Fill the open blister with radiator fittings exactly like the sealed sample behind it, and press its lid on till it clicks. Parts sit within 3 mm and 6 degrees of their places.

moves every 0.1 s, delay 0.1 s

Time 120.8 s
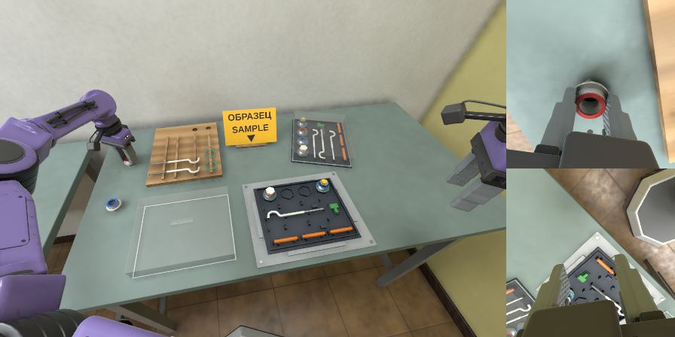C548 R596581306500600500460500408050e627538229 L390639382500600500595500470031e400563302

L509468498500502500490e493487491
L524459494500504500500
L543461490500507500500
L560471486500510500500
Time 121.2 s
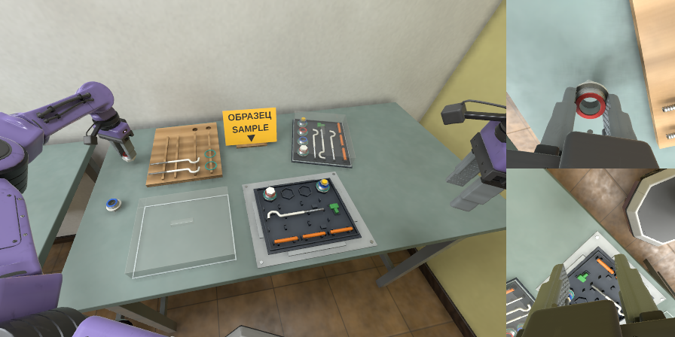C548 R596581306500600500460500408050e627538229 L392631382500600500595500468031e398559299

L573484484500512500500
L580493482500513500500e504484498
L582498482499513500500e510487503
L583499481499513500500e514488506
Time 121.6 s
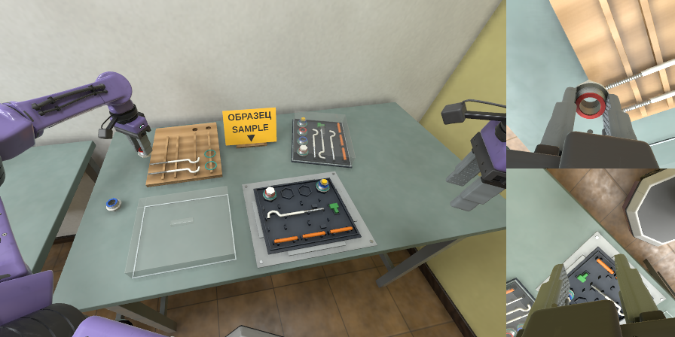C548 R596581306500600500460500408050e627538230 L413624378500600501591501458031e397552297

L584500481499513499500e520488511
L584500480500513499500e524488513
L584500481500513499500e529489515
L583500481500513500500e534490516
